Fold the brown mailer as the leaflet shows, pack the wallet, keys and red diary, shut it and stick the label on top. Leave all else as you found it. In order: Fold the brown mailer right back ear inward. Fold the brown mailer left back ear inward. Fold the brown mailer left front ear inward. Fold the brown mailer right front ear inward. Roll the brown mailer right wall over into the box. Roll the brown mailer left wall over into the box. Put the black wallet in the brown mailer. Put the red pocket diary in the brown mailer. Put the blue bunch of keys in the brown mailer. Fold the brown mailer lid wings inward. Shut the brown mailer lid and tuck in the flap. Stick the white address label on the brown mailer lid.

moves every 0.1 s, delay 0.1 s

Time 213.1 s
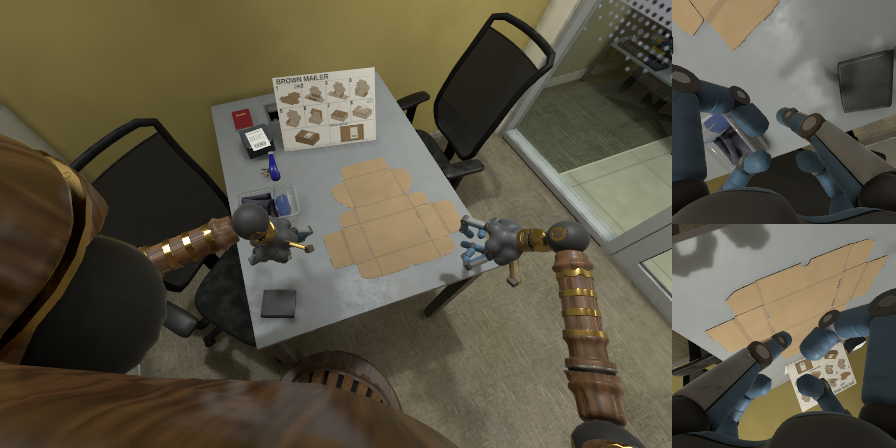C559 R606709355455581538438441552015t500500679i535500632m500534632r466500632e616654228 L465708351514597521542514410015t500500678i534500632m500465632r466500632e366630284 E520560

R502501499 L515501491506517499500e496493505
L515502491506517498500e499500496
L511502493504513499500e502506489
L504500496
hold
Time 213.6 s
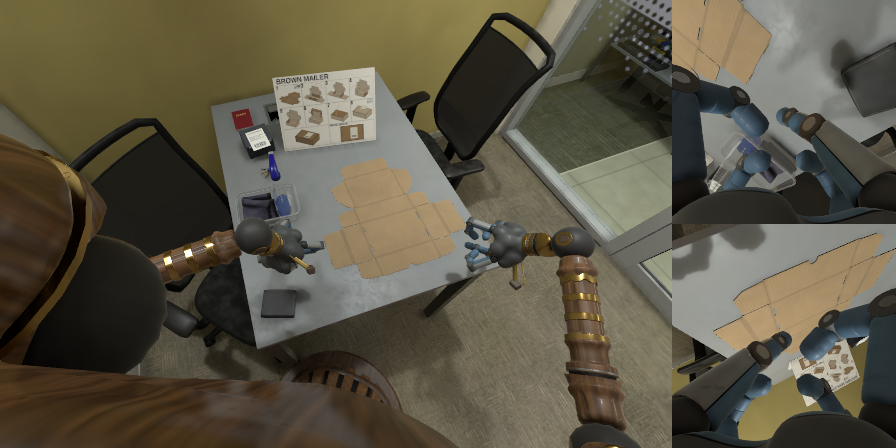C559 R608710356454580539440440552015t500500679i535500632m500534632r466500632e616655226 L472709347522594525516522404015t500500678i534500632m500465632r466500632e365630281 E520560

L500499499
hold
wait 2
R499498498 L500499498
hold
hold
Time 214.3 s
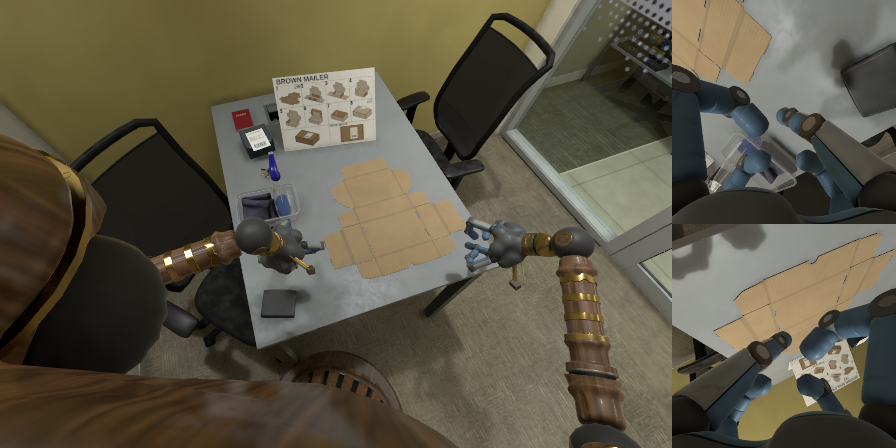C559 R607710355455580539439440552015t500500679i535500632m500534632r466500632e615655226 L472709347522594525516522404015t500500678i534500632m500465632r466500632e365631281 E520560

hold
B501498502
B503492508
B507483515
B511474523
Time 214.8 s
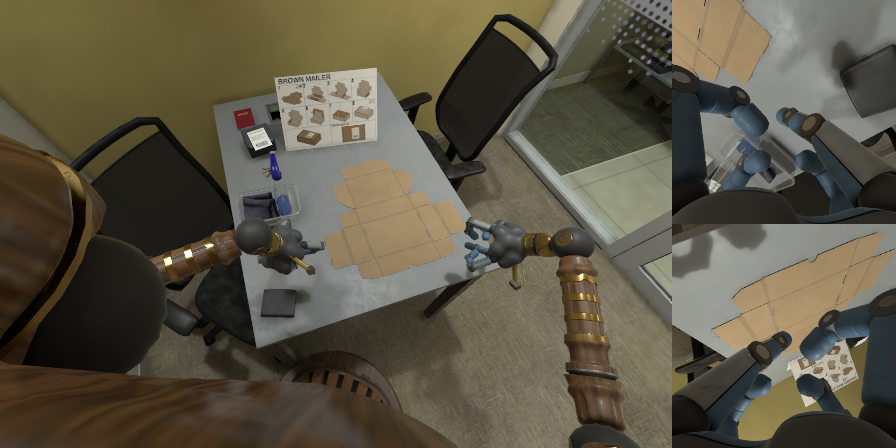C559 R608710355455580539439440552015t500500679i535500632m500534632r466500632e616655226 L473709347522594525516522404015t500500678i534500632m500465632r466500632e366631282 E520560

R504501499 B514466530
B517459536
B520453542
B523448547
B525444552
